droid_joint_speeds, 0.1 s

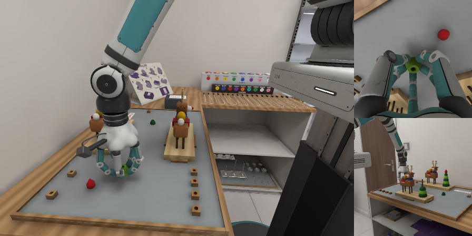R joints -10 54 94 -1 32 87, 611 99 927, 0 -1 -100, 24 -97 1, 30, tips 0 -22 146, 22 -7 146, 14 19 146, -14 19 146, -21 -7 146. Torso joints 860. Base. Camera 441 468 1249, 4 -92 -39, -100 -6 3

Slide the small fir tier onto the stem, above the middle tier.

[0.28, -0.27, 0.10, 0.00, 0.17, -0.29, 0.90, 0.000, 0.000, 0.000, 0.000, 0.000, 0.000, 0.000, 0.000, 0.000, 0.000, 0.000, 0.000, 0.000, 0.000, 0.000, 0.000, 0.000, 0.000, 0.00]
